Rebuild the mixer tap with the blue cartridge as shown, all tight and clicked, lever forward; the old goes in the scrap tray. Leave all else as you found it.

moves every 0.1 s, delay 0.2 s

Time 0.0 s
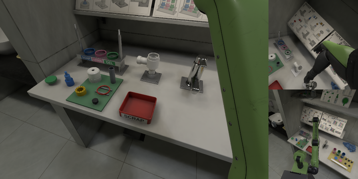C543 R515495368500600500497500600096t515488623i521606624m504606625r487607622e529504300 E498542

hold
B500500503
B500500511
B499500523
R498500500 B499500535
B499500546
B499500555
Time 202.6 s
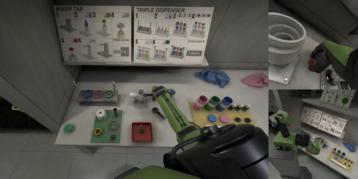C553 R535699380500600500516500599030t515524624i523569625m506569625r490540566e554634287 E475553

Rt501504500i500497500m500496500
Rt501511500i500489500m500489500
Rt501507499i500498500m500497499r500500499
Rt501516496i499494498m500494497r500500497
R501501500t502522493i499492497m500492496
R501497500t502518494i499490497m500490497r500500497
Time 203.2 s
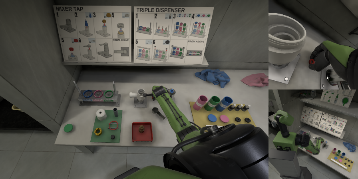C553 R535699380500600500516500599018t515530624i524564625m506563625r490540565e554634287 E475553

R501492500r500500497
R501488500500502500500t501516494
R500485500m499491496r500500497
R500484500500502500500
R500485500500502500500r500501497
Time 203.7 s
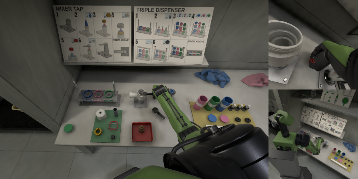C553 R536696379500600500517500598014t516534623i524563625m507562625r490540561e555634286 E475553

R500490500
hold
Rr500501498
hold
R499498500500501500500
R500487499499505501500
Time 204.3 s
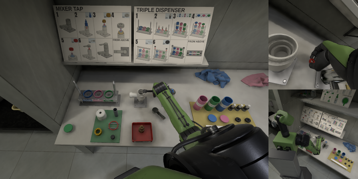C553 R536690379500600500519500598014t516534623i524563625m506562624r490542557e556633286 E475553

R501473499498510502500
R505456499500513502500
R510445498501515502500
R521444496502517500500
R533451493502519498500
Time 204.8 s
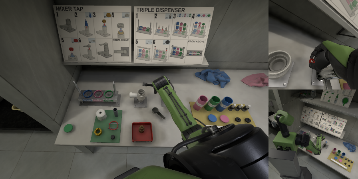C553 R537677379497600500533501594014t516534623i524563625m506562624r490542556e558632287 E475553

R545470488499523496500
R550489485497525496500
R539503488498523498500
R523510493499517501500t500516494r500501500
R509508497499510501500
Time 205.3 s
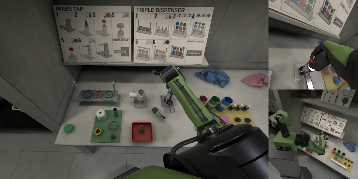C553 R556660374502600500567499575014t516534623i524563625m506562624r490542556e571626289 E475553

R503503499
hold
hold
hold
R500504499501497500500
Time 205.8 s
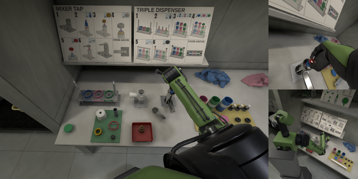C553 R560663372500600499575500566014t515533623i524563625m506562624r490543556e573625289 E475553

R499509499501495500500
R499512499500494500500
R500513499500495500500t500512496i499493498m500494497
R501510500t500504499i500498499m500498499
Rt500499500i500501500m500501500
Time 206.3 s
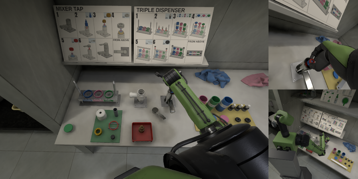C553 R560667372500600500571500571014t515533623i524562625m506562624r490543556e574626288 E475553

R500501500t500499500i500503500m500503500
Rt500498499i500504500m500504500
Rt500497500i500505500m500505500
Rt500491501i500508501m500508501r500498504
Rr500499505
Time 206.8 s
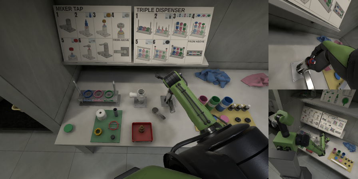C553 R560669372500600500570500572022t515529623i524566624m506566624r490543556e574626286 E475553

Rr500499505
Rt500497500r500499506
hold
Rm500501500r500499504
hold
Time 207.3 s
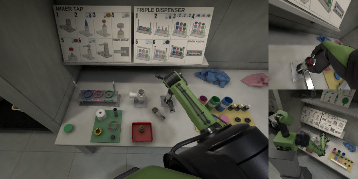C553 R560669372500600500570500572036t514521624i524573625m506572625r490541563e574626286 E475553

hold
hold
R500490500500503500500t501491500i500509500m500508500
R499482500500503499500t501489500i500511500m500510500
R496485499502492497500
R491495497504479495500t500496500
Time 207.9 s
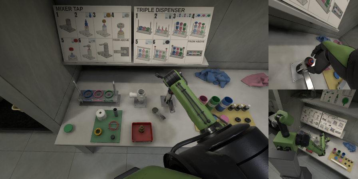C553 R560665372501600500572499570051t515514624i524580626m506580625r490540566e574625288 E475553

R480503494506472496500
R470508490506470498500
R464520480504474502500
R463532471501480504500
R469542466497488506500
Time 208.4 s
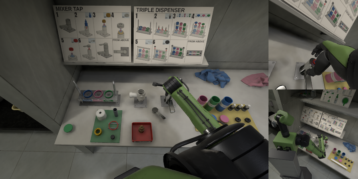C553 R551666370504599509538490592058t515510624i524584625m506583625r490540566e578626280 E475553

R476545467495494507500
R480537474495498507500
R482525482497500506500
R488512492498500504500
R495505497
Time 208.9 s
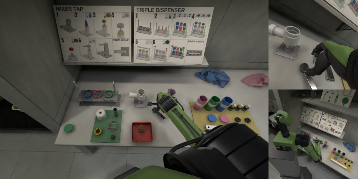C553 R537685355492600504523498597058t515510624i524584625m506583625r490540566e572633265 E475553

hold
hold
hold
hold
R500507499501502503500
R501514498502504506500
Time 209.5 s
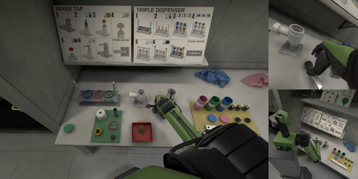C553 R535687353490599503524500597058t515510624i524584625m506583625r490540566e570634263 E475553

R503518498502505507500
R503518498502504506500
R501516499501502504500
R500512499
R499506500
